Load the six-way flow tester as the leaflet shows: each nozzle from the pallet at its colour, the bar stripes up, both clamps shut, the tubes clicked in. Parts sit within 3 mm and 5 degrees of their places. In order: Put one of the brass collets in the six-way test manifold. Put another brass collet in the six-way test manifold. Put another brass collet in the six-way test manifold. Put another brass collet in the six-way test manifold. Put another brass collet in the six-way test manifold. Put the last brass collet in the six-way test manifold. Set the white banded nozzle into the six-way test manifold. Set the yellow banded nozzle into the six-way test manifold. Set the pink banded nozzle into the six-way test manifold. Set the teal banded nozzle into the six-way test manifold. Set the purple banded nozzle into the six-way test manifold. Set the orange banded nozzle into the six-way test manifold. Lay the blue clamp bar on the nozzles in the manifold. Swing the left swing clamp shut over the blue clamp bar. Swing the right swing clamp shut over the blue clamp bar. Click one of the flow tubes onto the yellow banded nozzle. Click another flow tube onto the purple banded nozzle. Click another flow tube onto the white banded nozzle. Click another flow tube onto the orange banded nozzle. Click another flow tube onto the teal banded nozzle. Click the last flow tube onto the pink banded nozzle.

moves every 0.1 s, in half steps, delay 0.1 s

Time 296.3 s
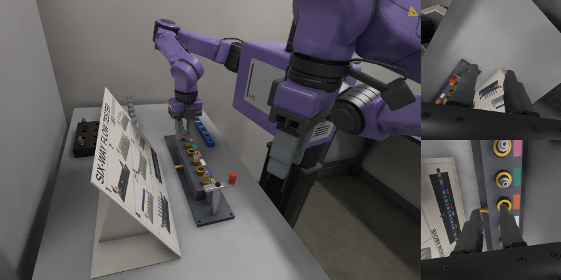C532 R488604418500600500590500544028e460538496 L534554322499600500434500425041e614525316

R484490505500500500508
R466476514
R435458527500502500500
R409442537
R391432543500504500500e518490570
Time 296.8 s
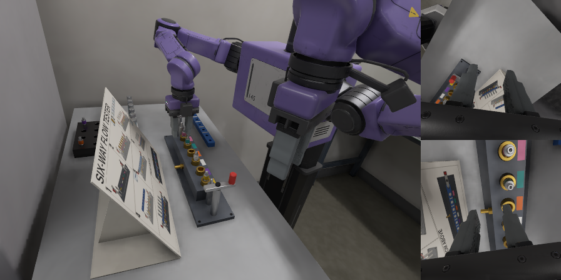C532 R484601419500600500590500544036e461537499 L534554321499600500434500425041e614525316

R382428546e518496565
R379428548500504500500
R376432549
R371446551500504500500
R367464554
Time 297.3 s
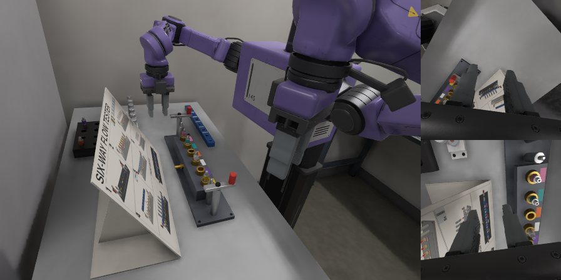C532 R463588427500600499591500541036e465536512 L534554321499600500434500425041e614525316

R365488554502504501500
R364512556502504501500e503522517
R365534554e497534510
R367550554502504501500
R370558553
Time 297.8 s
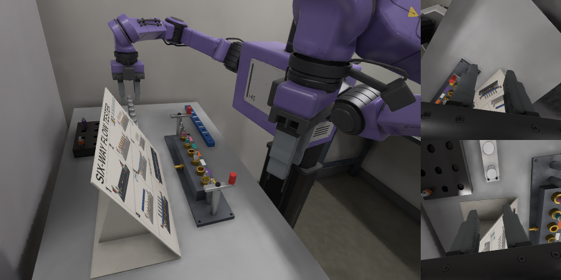C532 R438586437501600500592500540036e466538516 L534554321499600500434500425041e614525316

R370564553501504503500
R373564552501504503500
R371566551
R371564551501504503500
R371566551e482536452
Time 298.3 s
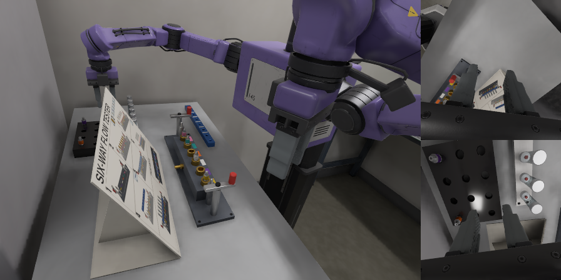C532 R414597447501600500593499537036e464543514 L534554321499600500434500425041e614525316

R374564550499504502500
R379564548
R404562539
R435556527501502503500
R464540513
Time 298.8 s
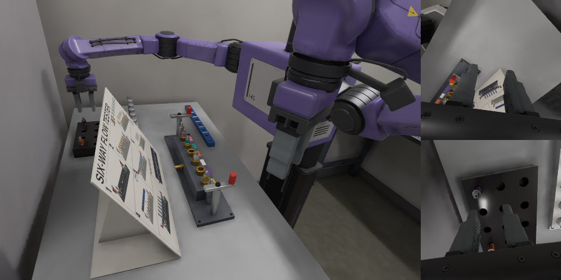C532 R391608457502600500593499536036e460549503 L534554321499600500434500425041e614525316

R484524505
hold
hold
hold
hold
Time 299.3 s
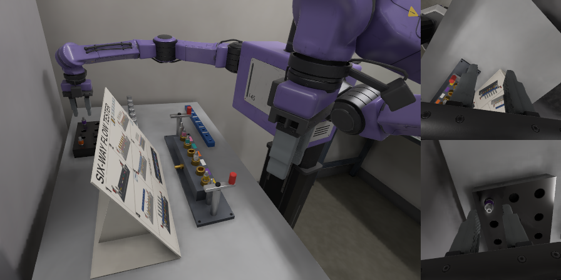C532 R386613459500600500594500535036e459552498 L534554321499600500434500425041e614525316

R498516499
R497530501
R497544501
R496546500
R498542499499500502500
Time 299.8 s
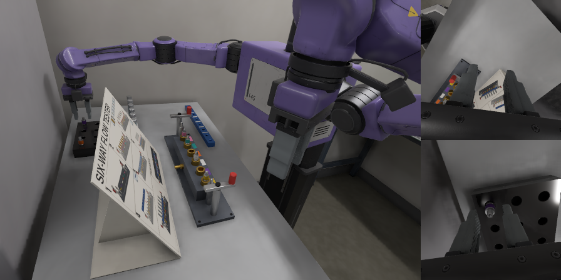C532 R386618459500600500594500535036e459553498 L534554321500600500434500425041e614525316

R499534502
R500522500
hold
hold
R500500500500500500464
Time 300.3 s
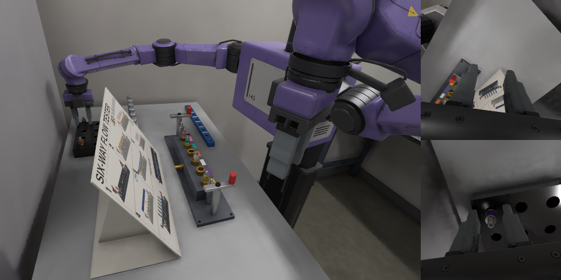C532 R385623459500600500594500535036e459555497 L534554321500600500434500425041e614525316

R500500500
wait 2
R500496500
R500478500
R503454499e503486513
R521430495e503474533
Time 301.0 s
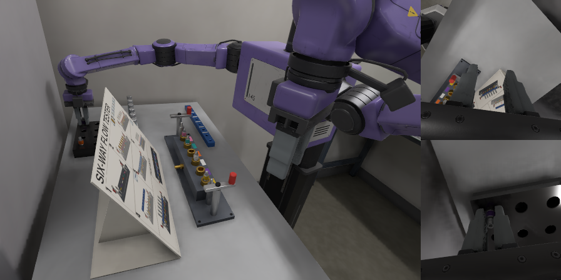C532 R385623458500600500594500535015e459555497 L534554321500600500434500425041e614525316

R542414488e511466553
R579420477e517466576
R612430469
R635444463
R648452461
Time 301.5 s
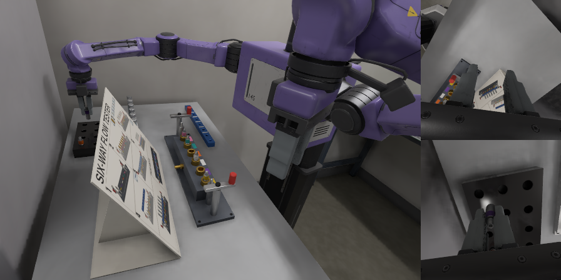C532 R394609456499600500594501535015e461550507 L534554321500600500434500425041e614525316

R653456459
R654458457
R654458457
R656464458e515488528
R656474458
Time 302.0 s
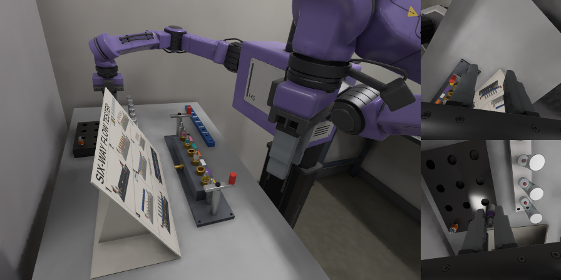C532 R421600448498600500594502535015e466545520 L534554321500600500434500425041e614525316

R658486455
R653496446
R648502434
R640504419e476480441
R635506407e469480419
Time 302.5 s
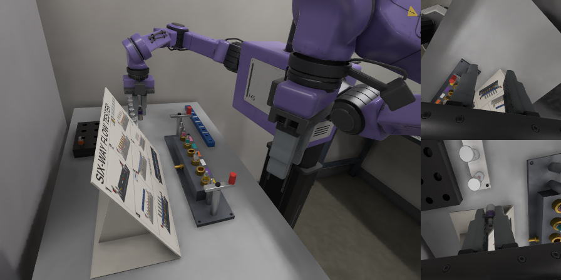C532 R450597439499600500594501535015e467542521 L534554322500600500434500425041e614525316

R630506400e468478396
R627506396e470474386
R626506394e476472375
R626506394e484476364
R626506394e494476358
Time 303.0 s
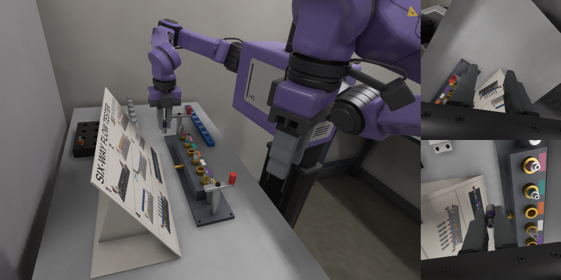C532 R473598420499600500594501535015e462538503 L534554321500600500434500425041e614525316

R626508394e504482352
R622522396
R614538403
R592550426
R565554448e514528420
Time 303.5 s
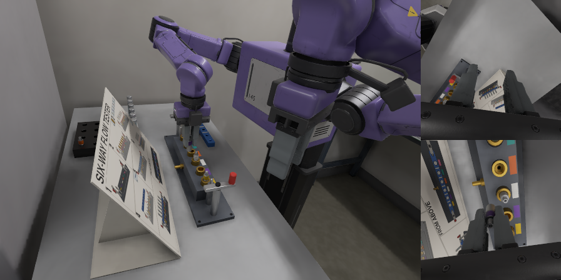C532 R496601401499600501594501535015e462534476 L534554321500600500434500425041e614525316

R535542471e507526454
hold
hold
R503504499
hold
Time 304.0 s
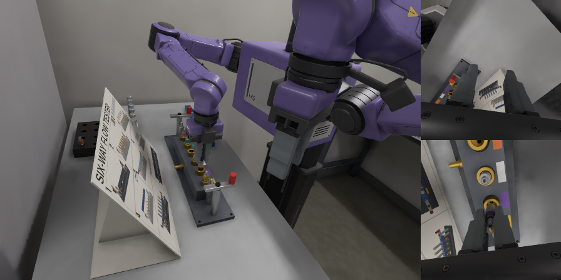C532 R504608394500600500594500535015e463537466 L534554321500600500434500425041e614525316

hold
R503508499
R503514499
R503524499
R502528501
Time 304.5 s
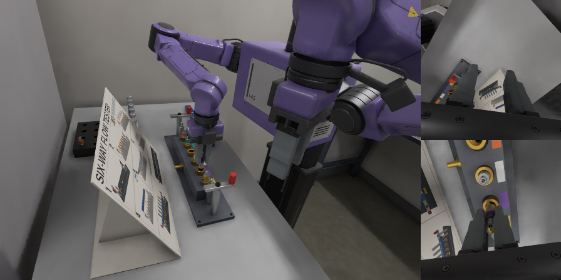C532 R504610394500600500594500535015e463538465 L534554321500600500434500425041e614525316

R500532500
R502532501
R500526500
hold
hold
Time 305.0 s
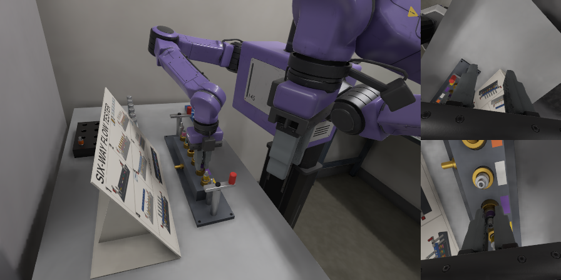C532 R504615394500600500594500535015e463540464 L534554321500600500434500425041e614525316

hold
hold
R502500501500500500513
hold
hold
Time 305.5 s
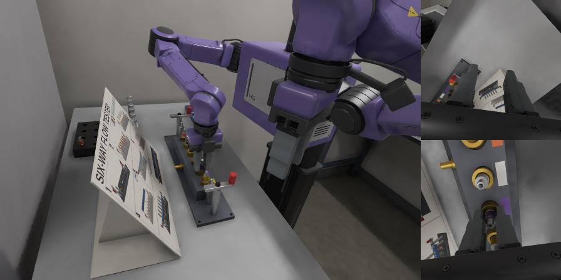C532 R504616394500600500594500535028e463541464 L534554321500600500434500425041e614525316

R500500500
R500488500e498502504
R500468500
R493444505
R484420514
R462418535500500500508e492458559
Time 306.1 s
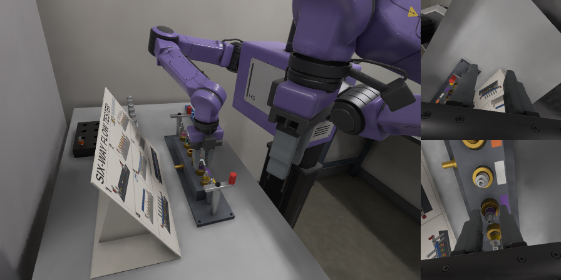C532 R504611394500600500594500535028e463538466 L534554321500600500434500425041e614525316

R433428560e485474591
R408446583e481490621
R390458597e486496639
R385462603e494500643
R385464603e503508639
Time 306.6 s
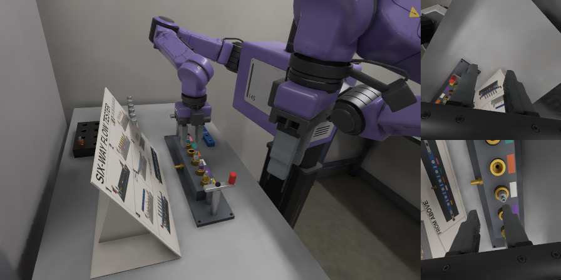C532 R493599404500600499594501535036e461534482 L534554321499600500434500425041e614525316

R387464604e512512634
R385464603e521512627
R384468605e527516619
R383474606e531520610
R382484608e534524600
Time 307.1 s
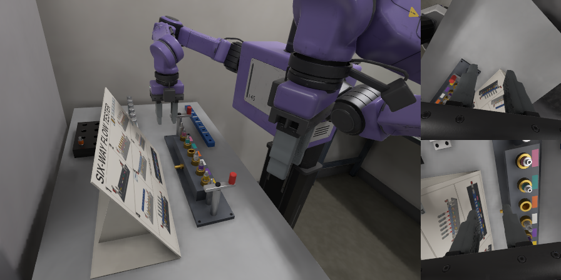C532 R471592423500600499594501535036e463536507 L534554321499600500434500425041e614525316

R380494607e535526590
R378508599e531528572
R371520585e522528549
R365528554e502524510
R359534512e481516468
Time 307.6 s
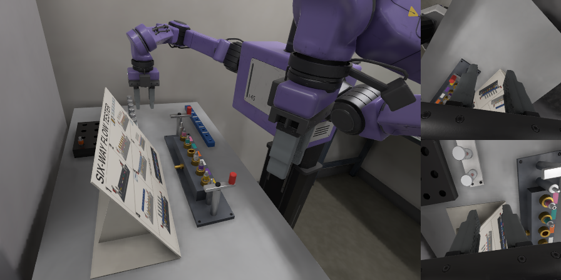C532 R449591442500600499594500535036e469541524 L534554322499600500434500425041e614525316

R360534471e464508430
R364536442e453508398
R367538426e454512383
R371542419e460518372
R375554419e468526365
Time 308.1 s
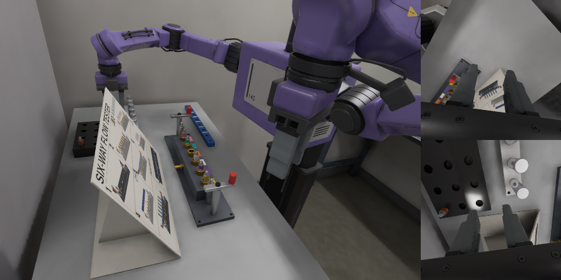C532 R423597439501600500594499535036e463543512 L534554321499600500434500425041e614525316

R381566421e474536352
R399572433e487540368
R426572451e494542394
R455560470
hold
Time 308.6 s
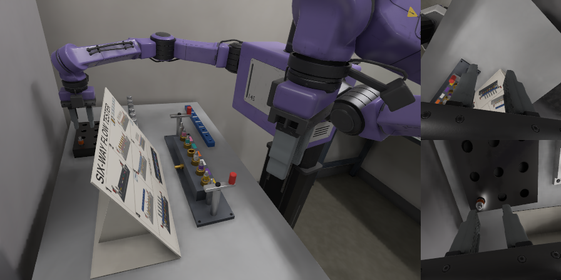C532 R402608425501600500594499535036e459549487 L534554321500600500434500425041e614526317

hold
R496508498
hold
hold
hold
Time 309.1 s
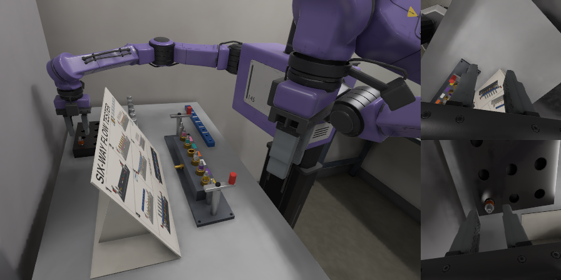C532 R399613424500600500594500535036e459552483 L534554321500600500434500425041e614526317

R498516499
R498530499501498498500
R497544501
R496548500
R497544501
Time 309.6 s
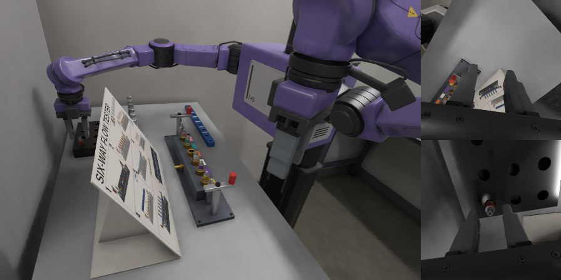C532 R399616423500600500593500536036e459553481 L534554322499600500434500425041e614526317

R497536501
R500522500
hold
hold
R500500500500500500464
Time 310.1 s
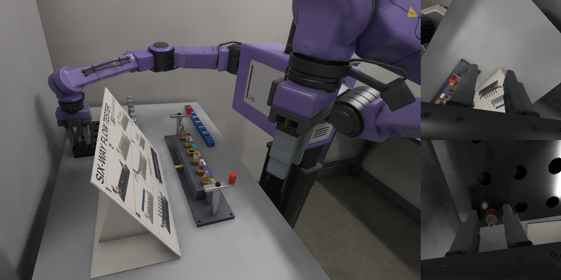C532 R399623423501600500593499536036e459556480 L534554321500600500434500425041e614526317

R500500500
hold
hold
R500496500
R500478500
R504456502
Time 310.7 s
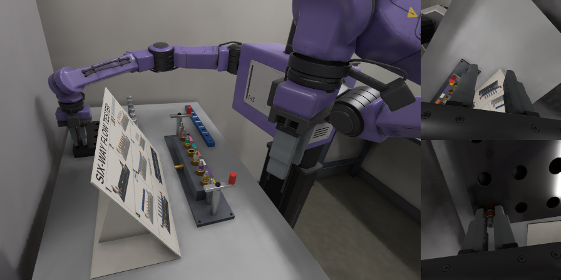C532 R399623423501600500593499536015e459556480 L534554321500600500434500425041e614526317

R515430510
R530416520e497464559
R560416542
R586426560
R608436575
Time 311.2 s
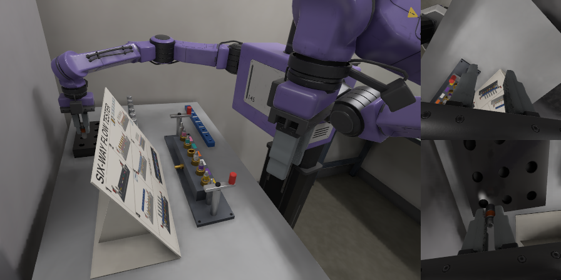C532 R403610426500600500593500536015e459550487 L534554321500600500434500425041e614526317

R620444581
R628446574e536474628
R634446559e536482606
R639446530e532484579
R642446503
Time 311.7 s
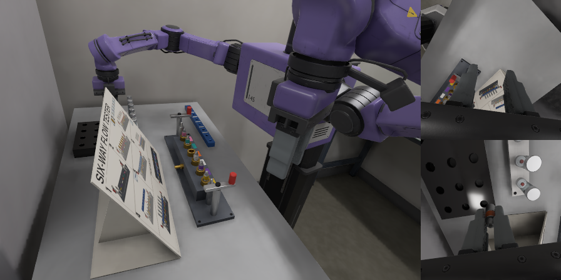C532 R428598440499600500593501536015e465544516 L534554322500600500434500425041e614526317

R644448477
R643456461
R642478451
R642504446e489484468
R642526446
